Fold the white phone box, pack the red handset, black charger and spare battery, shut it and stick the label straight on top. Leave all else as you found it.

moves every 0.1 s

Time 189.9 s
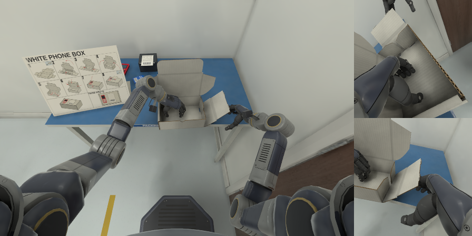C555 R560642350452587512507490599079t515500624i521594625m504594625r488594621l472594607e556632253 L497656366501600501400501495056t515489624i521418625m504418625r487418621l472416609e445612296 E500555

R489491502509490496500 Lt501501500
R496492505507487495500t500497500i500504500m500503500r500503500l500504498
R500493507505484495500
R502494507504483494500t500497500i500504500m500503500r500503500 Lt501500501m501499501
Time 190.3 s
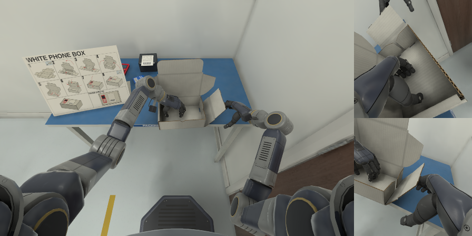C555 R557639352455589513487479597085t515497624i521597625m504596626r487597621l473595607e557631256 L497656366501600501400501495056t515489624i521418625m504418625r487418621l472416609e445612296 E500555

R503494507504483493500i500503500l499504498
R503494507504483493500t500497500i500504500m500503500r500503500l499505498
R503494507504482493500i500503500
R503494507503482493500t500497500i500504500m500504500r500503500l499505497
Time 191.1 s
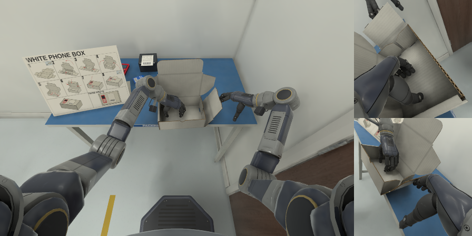C555 R560634358471596504436477573096t515490624i521604625m504603626r487603621l473599605e567624276 L497656366500600501400500494055t516489625i521418625m504418625r487418621l472416609e445612296 E500555

R501494506504483494500t500499500 Lt499500500m500499500
R498494507504483494500 Li501500500
R495495507505483495500 Lt499499500
R492495507505483497500t500503501i500497501m500497500r500497500l500499500
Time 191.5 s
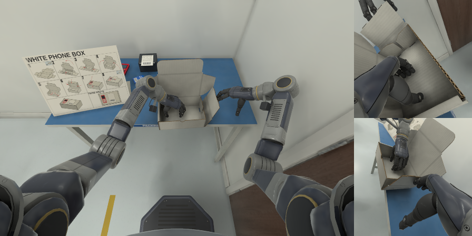C555 R560632361478597504417479552096t515489624i521606624m504604626r487605621l472603603e571619284 L497656366500600501400500494056t516489625i521418625m504418625r487418621l472416609e445612296 E500555

R484496506506485500500t500505502i500494502m500499500l500498501
R477498505507486504500t500512503i500491503m500498500r500494500l500496502
R476501504506488506500t500523503i500486502m500495500l500497502 Lt498499500i501501501
R478502504504491507500t501528502i500485502m500493500r500495500l500496502
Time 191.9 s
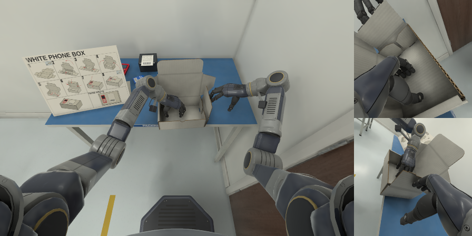C555 R553631363474596507410473533088t515497626i521598627m504602626r487600621l472600604e570617288 L497656366500600501400500494056t516488625i521418625m504418625r487418621l472416609e445612296 E500555

R481503503502493507500t501532500i500484501m500491501
R483504502501494507500t501525496i500487499m500492500r500496500l500497502 Lt498499499
R484505501501495508500t501518495i500488498m500488499r500496500l500497502
R483505501501495508500t499484498i500500498m500486499r500484500l500487503 Lm500501500
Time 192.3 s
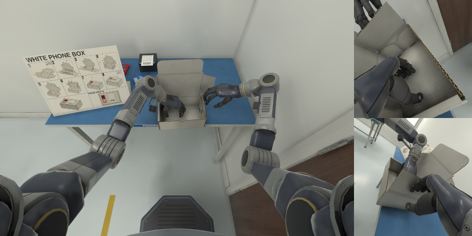C555 R544633364461592507411461522033t516535624i521576627m504589626r487595621l472596606e568617289 L497656366501600501400501494055t515488624i521418626m504418625r487418621l472416609e445612296 E500555

R483506501501495507500t499470500i500512498m501497499r500494500l500495502
R484507501500495506500t499484501i500500499m501488500r500485500l500492502 Li501501500
R484509500500495505500t500489500i500510500m500501500r500499500l500499500
R483510500500495503500i501510500m500502500 Lt499499501
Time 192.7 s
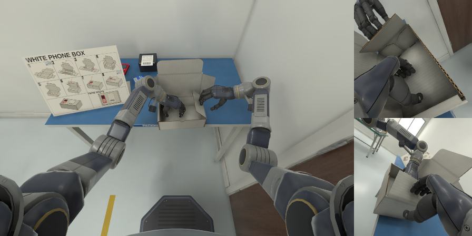C555 R537635365452588504413452515048t515514625i520576625m504577625r487581622l472586609e566616291 L497656366501600501400501494055t515489624i521419626m504418625r487418621l472416609e445612296 E500555

R484512501500495501500i501513500 Lt499498501
R485513501500495498500t500501500i501507500m500501500r500499500l500498500
R488513502499496492500i501500500
R492513503500496487500t500503500i500497501m500497501r500497500l500497500 Li500501499
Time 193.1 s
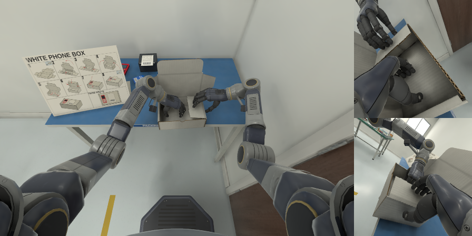C555 R531641365455589500411455509058t515511625i522587625m504581625r487583622l472585609e565614293 L497656366500600501400500494055t515488625i521418626m504418625r487418621l472416609e445612296 E500555

R493514504500497483500t500504499i499495500r500496500l500497500 Lm499501500
R495515503500498481500i499495500m500499501r500495500l500495500
R497515502500499481500t500504500m500501500
R498516501501501481500t500504500i500495500r500495500l500495500 Lt500499500i500499501
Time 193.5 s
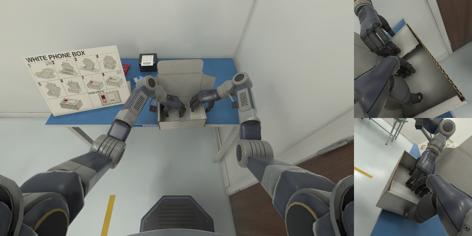C555 R530647367480598499402480505051t515515624i521581625m504581625r487578622l472580609e564613295 L497656366500600501400500494054t514488625i521419625m503418625r487418621l472416609e445612296 E500555

R499516500501502480500i500495500r500499500l500496500
R500514500501502481500t500504500i500495500l500495500 Lm501501501
R501508500t499504500i500495500
R503503500500502498500i500495500l500495500 Lt501500500
